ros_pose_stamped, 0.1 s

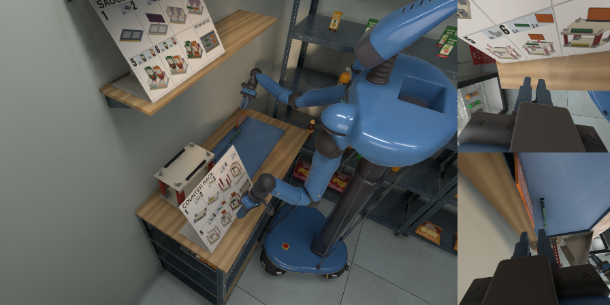R 680 -216 967, 1 61 -79, -100 1 -1, 18. L 297 462 957, 28 32 -90, -28 -87 -40, 12. Base. Camera 47 1003 1984, 35 -59 -73, -84 -54 2
right_pose: {position: {x: 0.6802, y: -0.2160, z: 0.9674}, orientation: {x: -0.667, y: 0.673, z: 0.223, w: 0.230}}
right_gripper: {position: 0.0176}
left_pose: {position: {x: 0.2967, y: 0.4620, z: 0.9575}, orientation: {x: -0.961, y: 0.170, z: -0.112, w: 0.189}}
left_gripper: {position: 0.0121}
base: {forward: 0.0000, left: 0.0000, turn_left: 0.000}

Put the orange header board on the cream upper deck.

right_pose: {position: {x: 0.6821, y: -0.2131, z: 0.9565}, orientation: {x: -0.669, y: 0.670, z: 0.227, w: 0.229}}
left_pose: {position: {x: 0.2970, y: 0.4622, z: 0.9571}, orientation: {x: -0.961, y: 0.170, z: -0.111, w: 0.188}}
base: {forward: 0.0000, left: -0.0002, turn_left: 0.000}
